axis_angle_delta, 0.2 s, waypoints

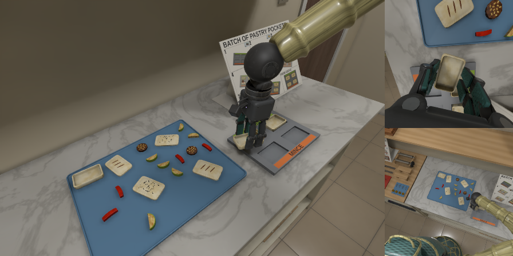R 612 -203 78, 1 1 -100, 95 -33 1, 50. Base. Camera 333 173 499, 64 -41 -65, -57 -82 -6

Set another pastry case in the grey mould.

position: -1.7 -6.3 0.0; rotation: -0.08 0.05 1.00 7.0; gripper: 4.9
base: 0.0 0.0 0.0
